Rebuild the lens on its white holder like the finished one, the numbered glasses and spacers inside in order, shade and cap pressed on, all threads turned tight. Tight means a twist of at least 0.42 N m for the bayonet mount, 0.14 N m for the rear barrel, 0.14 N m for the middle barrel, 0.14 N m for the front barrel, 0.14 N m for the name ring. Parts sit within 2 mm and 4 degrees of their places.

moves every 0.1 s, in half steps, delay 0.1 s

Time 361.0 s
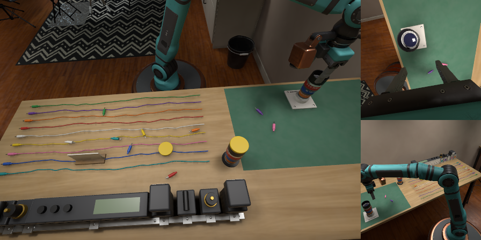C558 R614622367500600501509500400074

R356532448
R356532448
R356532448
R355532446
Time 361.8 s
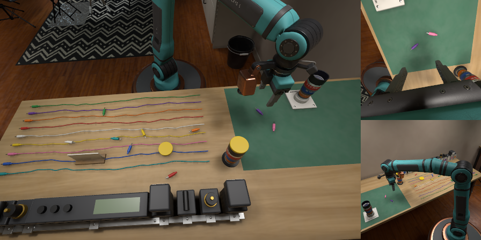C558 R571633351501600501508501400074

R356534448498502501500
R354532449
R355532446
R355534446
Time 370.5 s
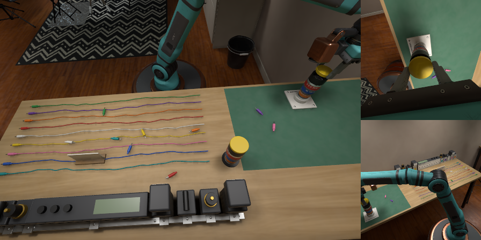C558 R633626374490599499509500400058

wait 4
R496496502
hold
hold
R496498502
R498502501
R498506501
R499508503
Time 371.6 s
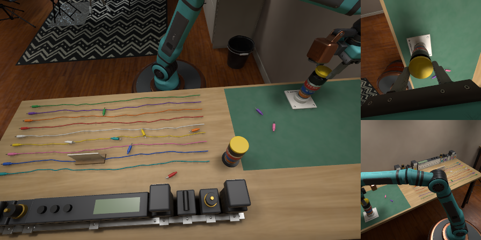C558 R633626374490599499509500400058

R499508503
R502506504
hold
R501502502499500498500
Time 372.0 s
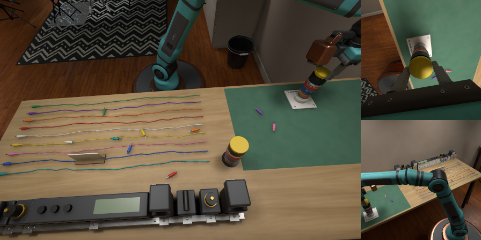C558 R633627374490599499509500400058

R499502503499500494500
R498502501501500490500
R496502502501500486500
R496500502502500483500
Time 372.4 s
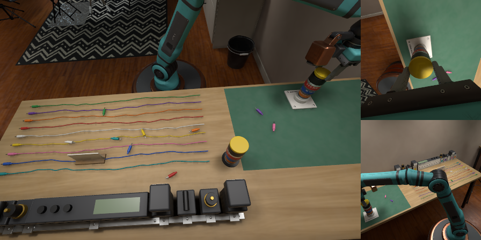C558 R633628374492600499509500400058

R496498502501500486500
hold
hold
hold
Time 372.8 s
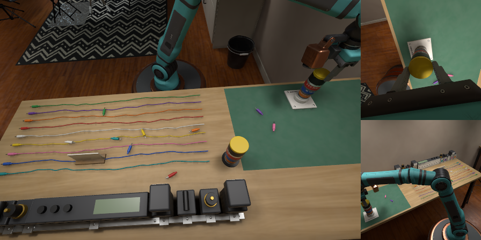C558 R633629374499600500509500400058

hold
R496502502
R496508502
R497514504
R499518503
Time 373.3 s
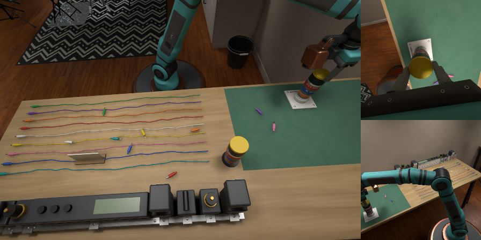C558 R633629374500600500509500400058

R499522503
R498524501
R498524501
hold
R498518501
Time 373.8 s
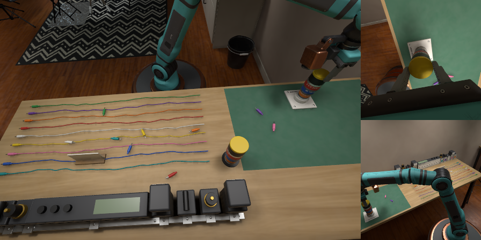C558 R633629374501600500509500400058

R498512501
R498506501
R498500501
hold
hold
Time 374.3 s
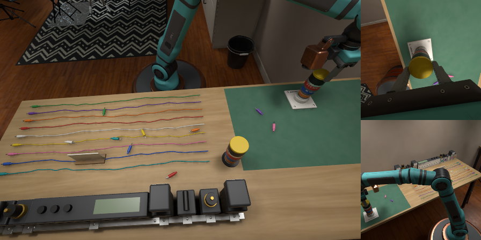C558 R633629374500600500509500400058

hold
R496496502
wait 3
R498496501500500500510
hold
hold
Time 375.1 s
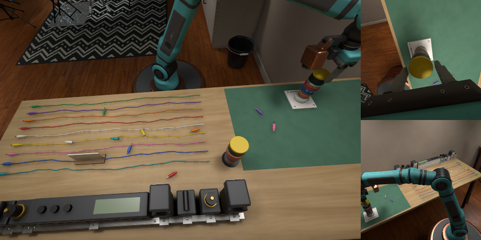C558 R633629374500600500509500400068

hold
R497488504
R497474504
R497448504
R499424503
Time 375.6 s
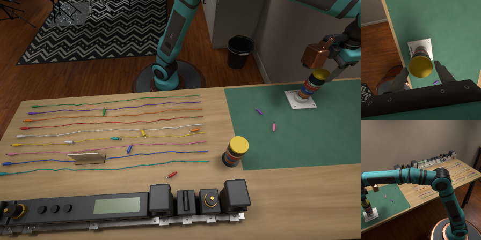C558 R633628374500600500509500400068

R498410501
R498410501
R498420501
R499434503
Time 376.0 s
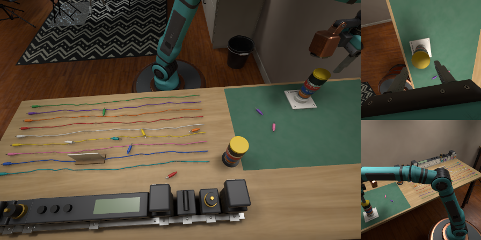C558 R633615374500600500509500400068

R499450503
R497466504
R496478502
hold
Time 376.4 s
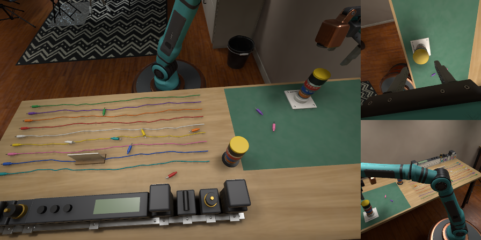C558 R633608374500600500509500400068

hold
hold
hold
hold
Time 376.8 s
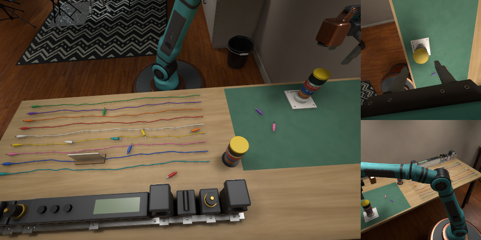C558 R633607374500600500509500400068

hold
hold
hold
hold
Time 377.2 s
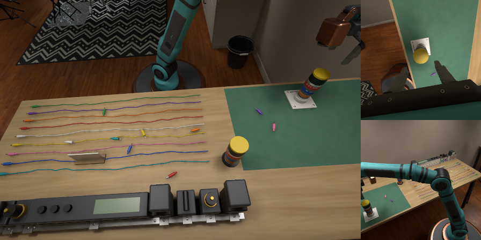C558 R633607374500600500509500400068

hold
hold
hold
hold
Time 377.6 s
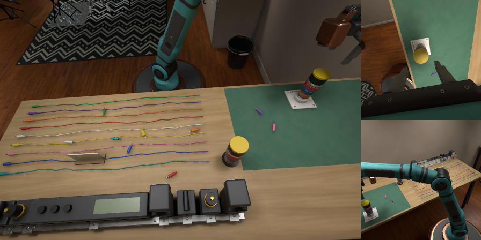C558 R633607374500600500509500400068

done
